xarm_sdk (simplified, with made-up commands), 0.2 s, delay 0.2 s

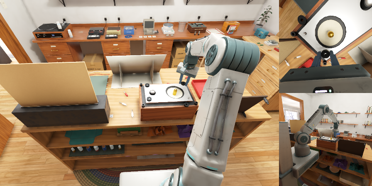R 623 -159 192, 1 0 -100, 58 81 1, 28. Base. Head -3 45. Camera 5 146 735, 71 -4 -71, -5 -100 0
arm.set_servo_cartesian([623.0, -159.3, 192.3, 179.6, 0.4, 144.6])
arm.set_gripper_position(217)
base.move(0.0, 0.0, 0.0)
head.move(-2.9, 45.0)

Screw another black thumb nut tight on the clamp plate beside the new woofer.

arm.set_servo_cartesian([644.3, -171.6, 188.5, 179.4, 0.7, 167.9])
arm.set_gripper_position(2)
base.move(0.1, 0.0, 0.0)
